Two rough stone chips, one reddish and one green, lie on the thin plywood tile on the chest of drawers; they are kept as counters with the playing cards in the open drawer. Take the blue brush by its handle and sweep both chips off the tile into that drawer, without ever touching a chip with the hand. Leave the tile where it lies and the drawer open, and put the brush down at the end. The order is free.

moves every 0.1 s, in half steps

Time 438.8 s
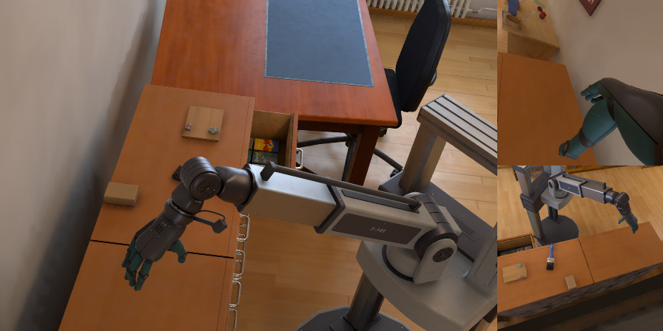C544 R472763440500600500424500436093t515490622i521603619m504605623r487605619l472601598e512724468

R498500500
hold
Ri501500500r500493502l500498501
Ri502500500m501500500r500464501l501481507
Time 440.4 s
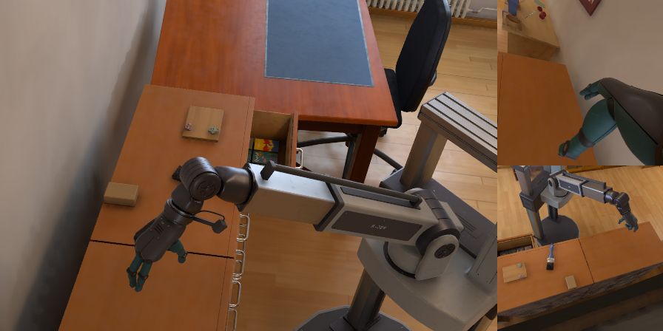C544 R472764440500600500424500436093t515490622i524603619m506605623r491531578l481533571e513724468

Re502496500
Re504496498
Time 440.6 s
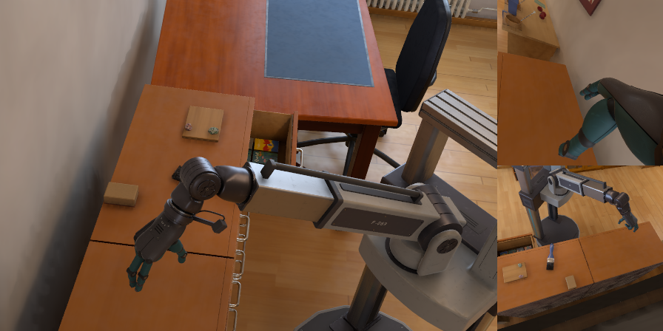C544 R472764440500600500424500435093t515490622i524603619m506605623r491531578l481532571e513723468

R498500498e502496498
Re502494500
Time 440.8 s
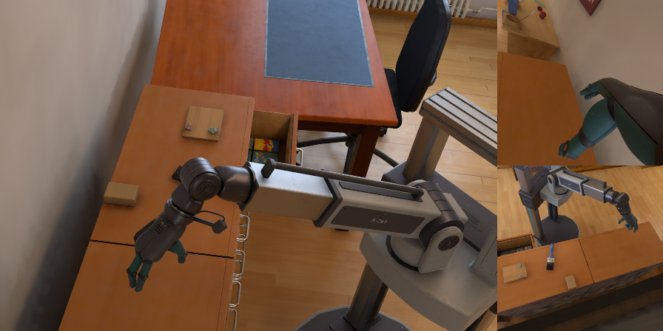C544 R472764440500600500424500436093t515490622i524603619m506605623r491531578l481532571e513723468

R500498500
hold
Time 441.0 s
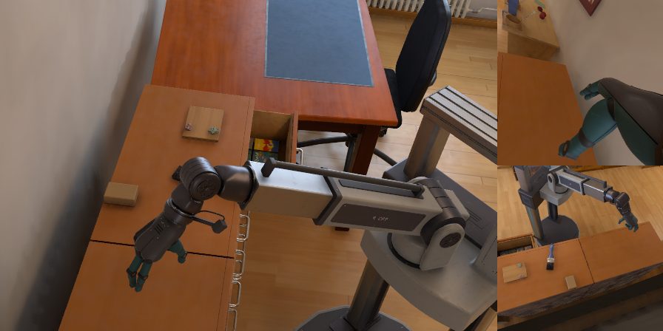C544 R472764440500600500424500435093t515490622i524603619m506605623r491531578l481532571e513723468

hold
R498498498
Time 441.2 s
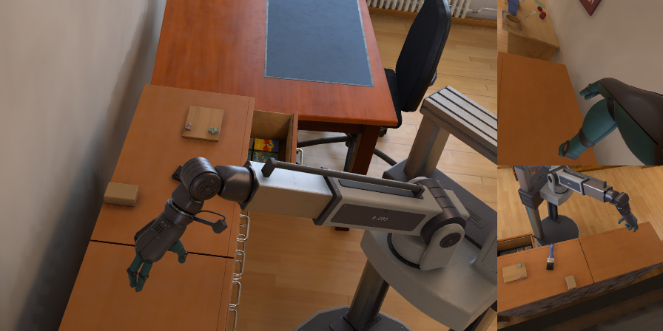C544 R472764440500600500424500435093t515490622i524603619m506605623r491531578l481532571e513723468

hold
hold
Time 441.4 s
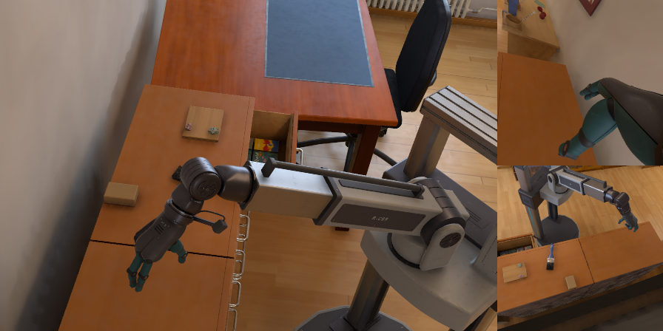C544 R472764440500600500424500435093t515490622i524603619m506605623r491531578l481532571e513723468

R503506518500498502500t500502500i500499500m500498500
R511516540500496504500t500505500i500496501m500495500
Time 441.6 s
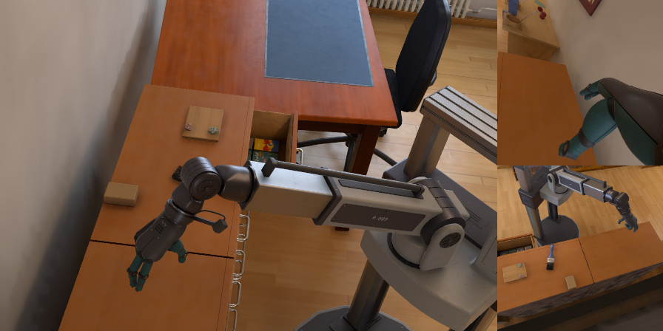C544 R473764441499600500424500435093t515491622i524603619m506605623r491531578l481532571e514723469

R518526567500492506500t500508500i500493502m500492500
R524534585502490508500t500510500i500491503m500490500
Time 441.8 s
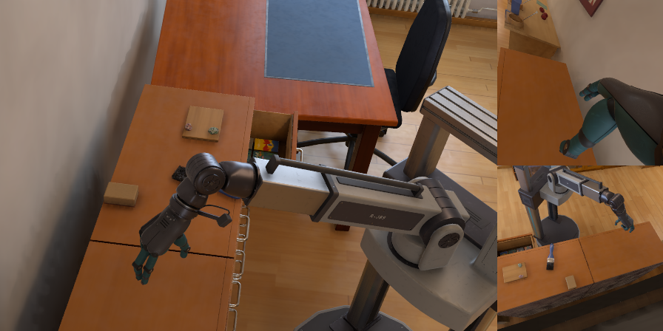C544 R474767448497600500426498433090t515495622i524599620m506600623r491531578l481532571e516726476

R527538595502490508500t500505500i500493502m500495500
R527538597502490508500t500504500m500496500
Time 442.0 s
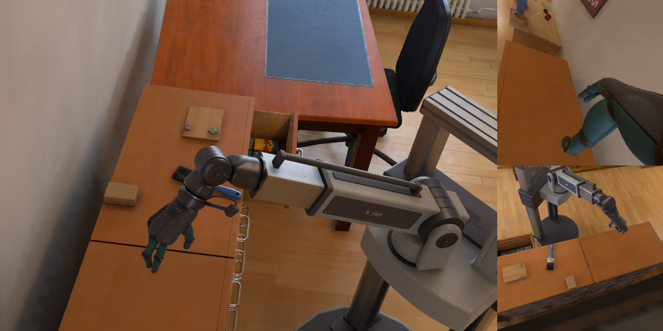C544 R477771459494600500429495430079t515500622i524594622m506595623r491531578l481532571e520731485

R527538597502488508500t500505500i500495501r500500499l501500499
R527538597504488506500t500502500i500499500m500498500l501500500
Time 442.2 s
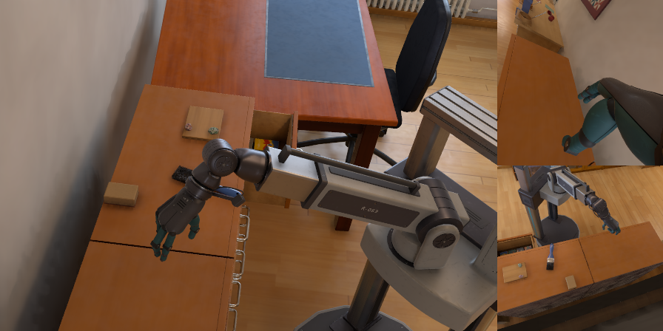C544 R480775469490600500432493427076t515502622i524592622m506594623r491531578l482532570e524735495

R527538597504490506500
R527538595504490506500i500502500
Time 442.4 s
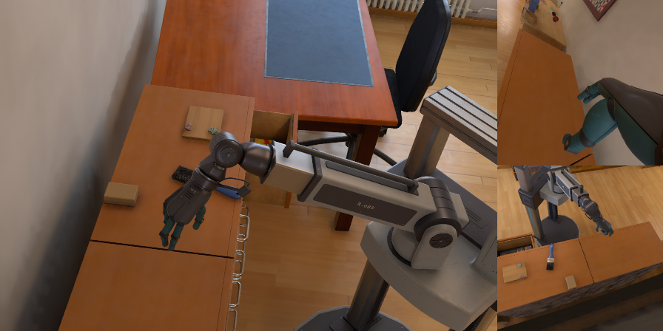C544 R482779480487599500435492424074t515503622i524591622m506593623r491531578l482532570e528739504

R527538595506488504500
R525540595506488502500
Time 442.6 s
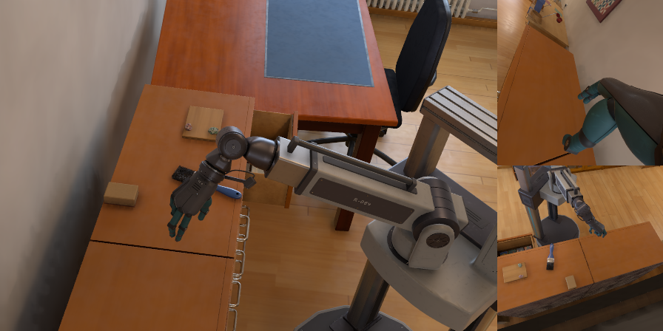C544 R485783490485599501439492421075t515503622i524592622m506593623r491531578l482532570e531742513

R525540597506490502500
R525538597506490502500
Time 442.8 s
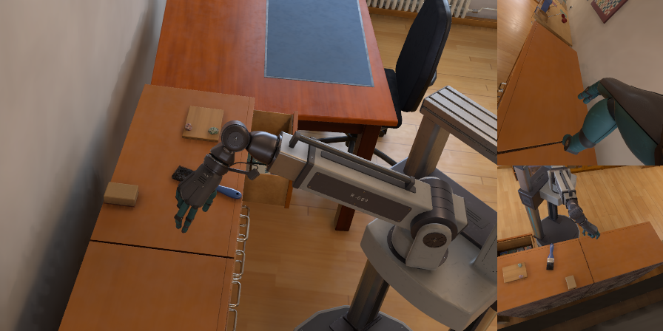C544 R488787501484599502442492419075t515503622i524592622m506593623r491531578l482532570e533746521

R525538597506490500500
R525538593506490498500
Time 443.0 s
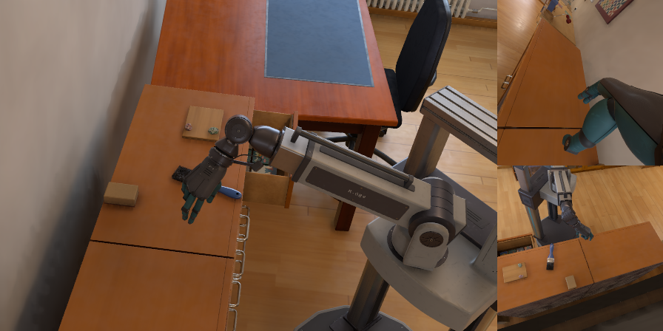C544 R491791512483598503445493417075t515503622i524592622m506593623r491531578l482532570e535749530

R525538593506490498500
R525538595506490498500
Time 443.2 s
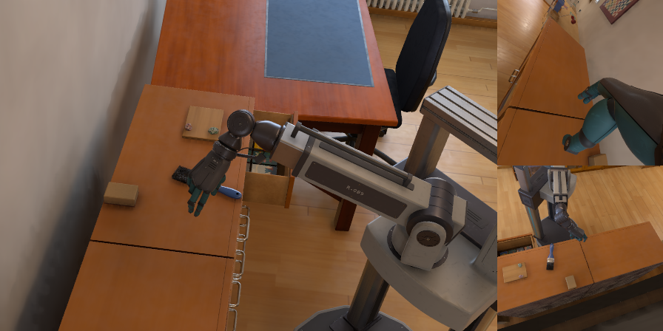C544 R493795522483598504449494414075t515503622i524592622m506593623r491531578l482532570e536752539

R525538597506488496500
R525536595504488496500
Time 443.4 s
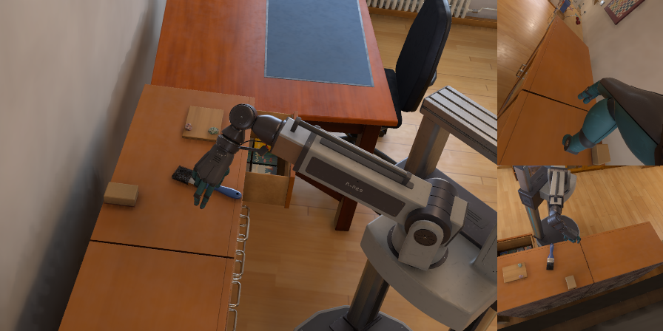C544 R496800533483598504453496412075t515503622i524592622m506593623r491531578l482532570e537755548

R525538595504490496500
R525538595504490496500
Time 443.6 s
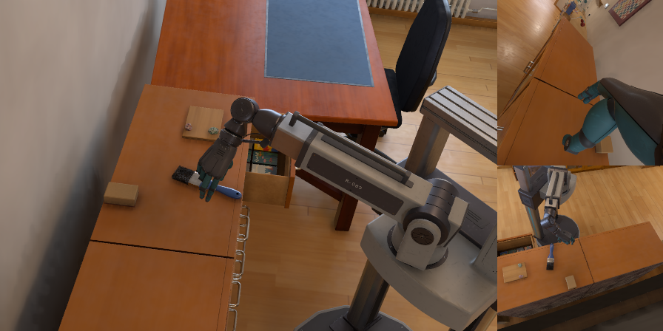C544 R498803541483599504455496411075t515503622i524592622m506593623r491531578l482532570e538758556

R525538597504490494500
R523534591502490494500
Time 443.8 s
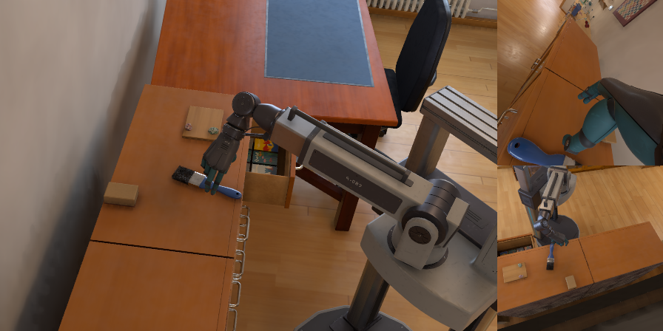C544 R501807552484599505459498409075t515503622i524592622m506593623r491531578l482532570e538761566

R518528573502492494500
R513520550502494496500
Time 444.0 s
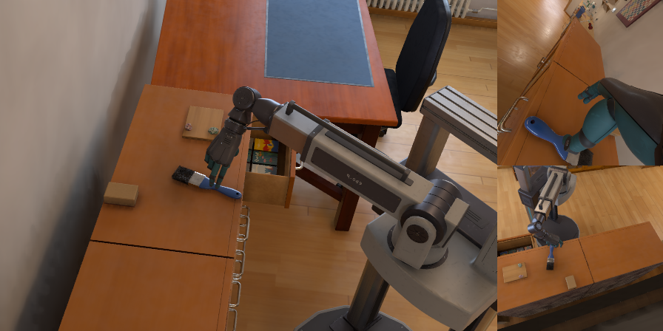C544 R504811563486599504463499407075t515503622i524592622m506593623r491531578l482532570e538763574

R505510524
hold
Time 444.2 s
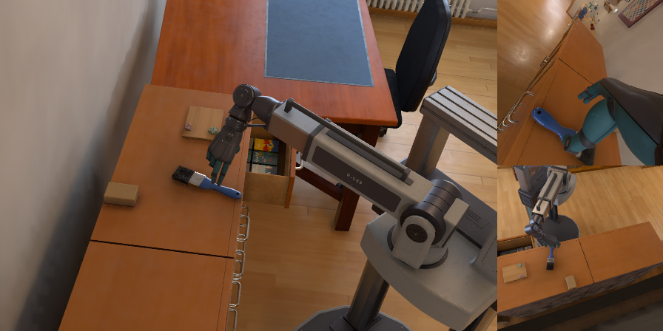C544 R504812566486599504464499407075t515503622i524592622m506593623r491531578l482532570e538764577

hold
hold
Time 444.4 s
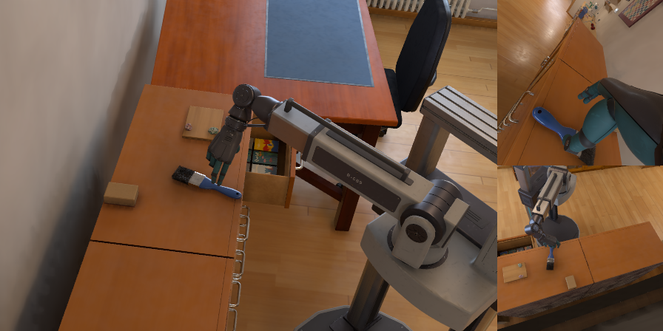C544 R504812566487599505464500407075t515503622i524592622m506593623r491531578l482532570e538764577

hold
hold
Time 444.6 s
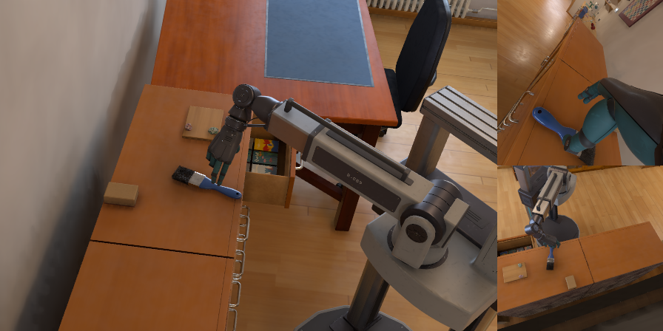C544 R504812566487599505464500407075t515503622i524592622m506593623r491531578l482532570e538764576

R498498496
hold
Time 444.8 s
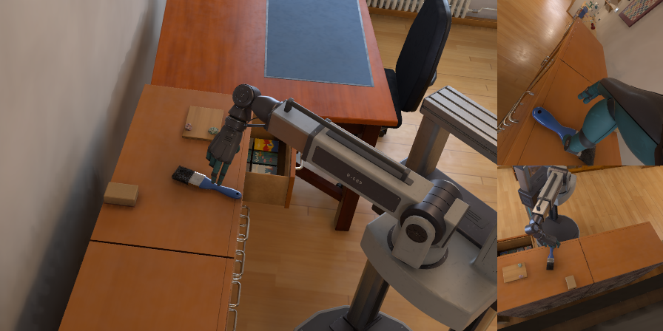C544 R504812566487599505464500407075t515503622i524592622m506593623r491531578l482532570e538764576

R498500496
hold
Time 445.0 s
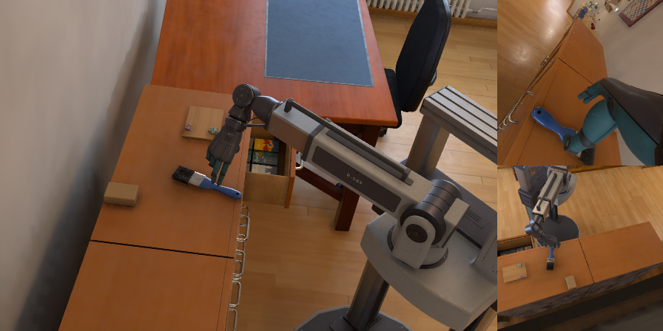C544 R504812566487599505464500407075t515503622i524592622m506593623r491531578l482532570e538764576

hold
R494514504500500496500t500502500i500498500m500498500
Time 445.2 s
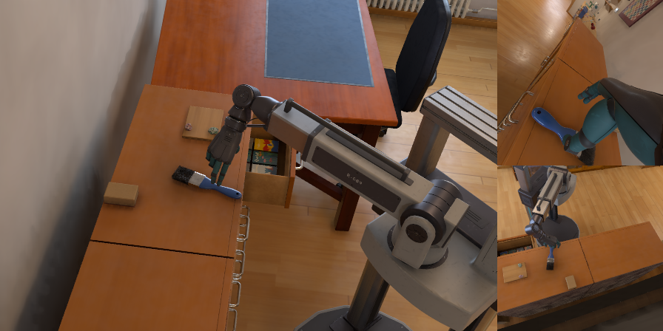C544 R504812566487599505464500407075t515503622i524592622m506593623r491531578l482532570e538764576

R490530508498502494500t500505500i500495501m500495500
R484546514496502492500t500509500i500492501m500492500
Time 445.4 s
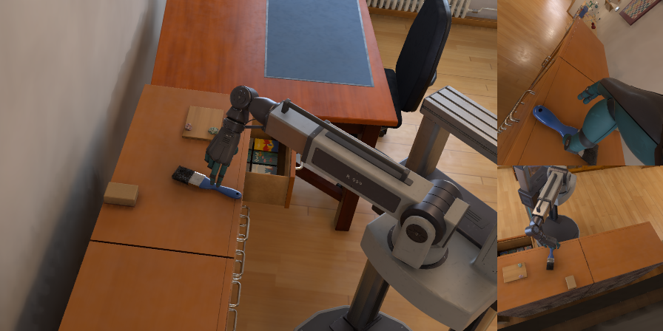C544 R503816567489599504463500407072t515504622i524590623m506591623r491531578l482532570e536767577

R482554517494502490500t500511500i500490500m500490500
R484552516494502490500t500509500i500489500m500489500
